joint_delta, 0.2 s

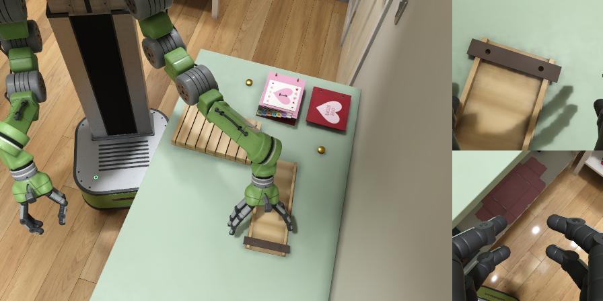R joints -5 -12 75 60 43 -110 114, 620 -113 120, 53 18 -83, 32 -95 0, 40, tips 19 -28 146, 18 28 147, -18 28 146, -18 -28 147. L joints 29 23 53 29 44 -94 87, 681 454 61, 50 -3 -87, -6 -100 0, 126, tips 19 83 142, 18 -83 141, -18 -83 141, -18 83 141. Torso joints 594. Base. Camera 1104 228 1219, -51 12 -85, 15 99 6

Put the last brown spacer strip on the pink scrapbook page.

R500500499499500500500501t500500500i500500500m500501501r500499500 L501510491495502503492500i500500500m500500500r500500500 B500500500
